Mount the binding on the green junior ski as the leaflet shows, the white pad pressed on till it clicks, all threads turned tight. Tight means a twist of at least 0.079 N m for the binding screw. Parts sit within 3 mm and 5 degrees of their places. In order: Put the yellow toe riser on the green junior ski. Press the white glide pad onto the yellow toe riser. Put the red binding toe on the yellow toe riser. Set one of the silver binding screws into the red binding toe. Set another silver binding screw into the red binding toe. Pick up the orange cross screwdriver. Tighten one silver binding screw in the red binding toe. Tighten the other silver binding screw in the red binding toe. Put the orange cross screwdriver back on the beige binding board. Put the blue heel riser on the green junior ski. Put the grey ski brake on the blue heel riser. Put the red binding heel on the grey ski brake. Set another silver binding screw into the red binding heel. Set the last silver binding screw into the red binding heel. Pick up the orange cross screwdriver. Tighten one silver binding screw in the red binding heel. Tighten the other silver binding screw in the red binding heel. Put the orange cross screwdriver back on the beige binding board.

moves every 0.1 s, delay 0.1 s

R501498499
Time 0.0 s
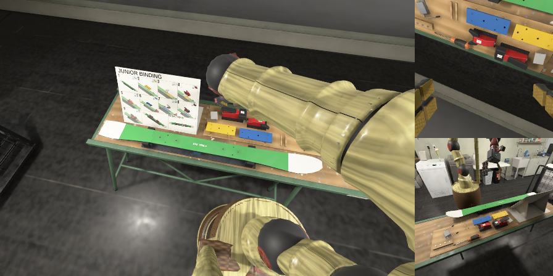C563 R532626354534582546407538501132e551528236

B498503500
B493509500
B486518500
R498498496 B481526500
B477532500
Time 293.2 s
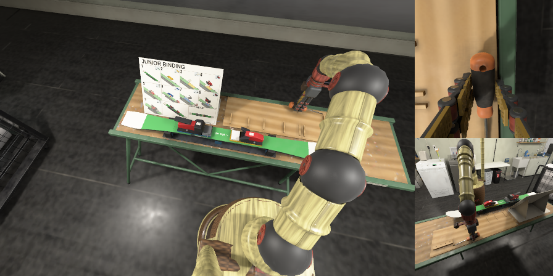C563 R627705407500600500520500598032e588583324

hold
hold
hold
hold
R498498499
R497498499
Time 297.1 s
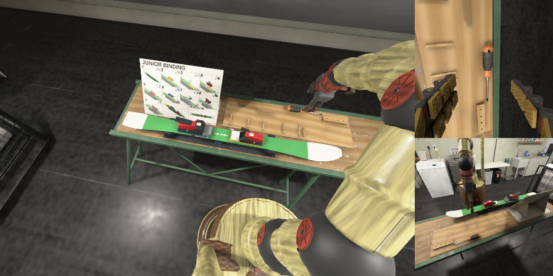C563 R615663384517591538517459590080e566541279

hold
R500498498
hold
hold
hold
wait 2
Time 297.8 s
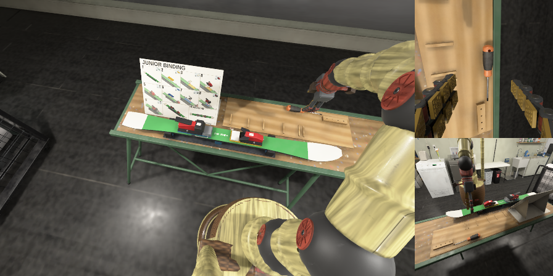C563 R615663384517591538517459590080e566541279

hold
hold
hold
hold
hold
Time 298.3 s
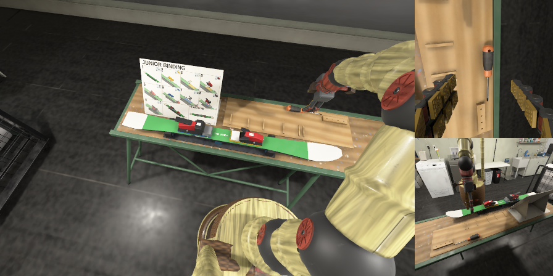C563 R615663384517591538517460590080e566541279

done
